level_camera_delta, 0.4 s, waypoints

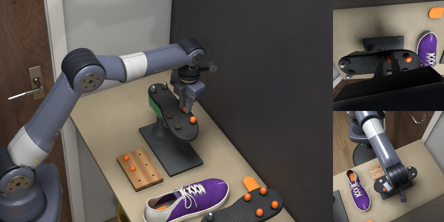R 115 1231 1283, 0 100 0, 66 0 -75, 17. Camera 1442, 3 70 72, 100 -4 0

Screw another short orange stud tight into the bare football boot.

R500501500500487500515
